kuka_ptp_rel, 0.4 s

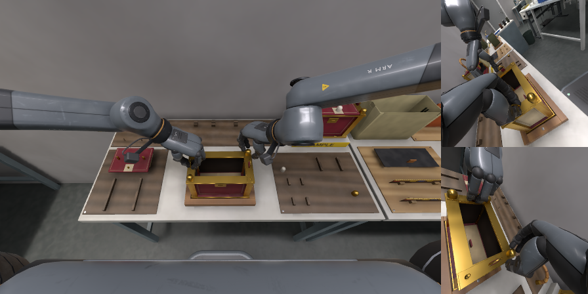R joints 112 72 -123 127 -119 27 -122, 437 -93 933, 0 -1 -100, 80 60 0, 25, tips 17 26 123, 25 67 125, 6 67 125, -13 40 66. L joints 90 79 -114 120 -49 30 112, 393 87 927, 1 0 -100, 0 100 0, 0, tips 17 -37 123, 24 -52 124, 6 -53 124, -14 -43 56. Torso joints 661. Base. Head 0 55. Camera 120 -1 1405, 57 0 -82, 0 -100 0

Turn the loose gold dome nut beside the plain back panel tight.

R: PTP_REL {A1 -0.09, A2 0.03, A3 -1.81, A4 -1.46, A5 3.93, A6 -4.27, A7 -8.38}
R: GRIP(24.9)
L: PTP_REL {A1 0.03, A2 -0.01, A3 -0.04, A4 0.04, A5 -0.07, A6 -0.05, A7 0.07}
